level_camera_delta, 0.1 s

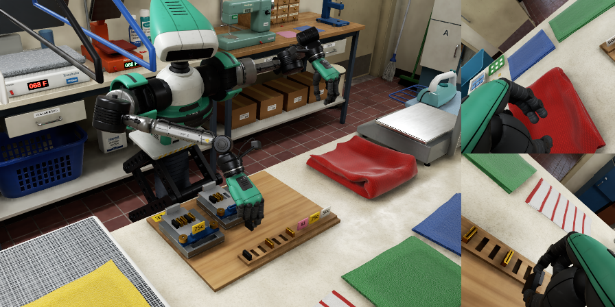R 67 768 987, 1 100 0, 60 0 -80, 14, tips 15 27 124, 16 66 125, 6 45 63, -10 42 56, -22 41 51. L 334 606 1464, 1 100 -1, -67 1 74, 24, tips 15 -28 124, 24 -66 125, 7 -66 125, -10 -40 66, -22 -39 60. Base. Camera 870, 1 49 87, 100 -2 0

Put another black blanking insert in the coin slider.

R481499553501500500486t502513497i501489497m500500500r499500499l500500500 L500500500t500500500i500499500r500500500l500500500 B500500500
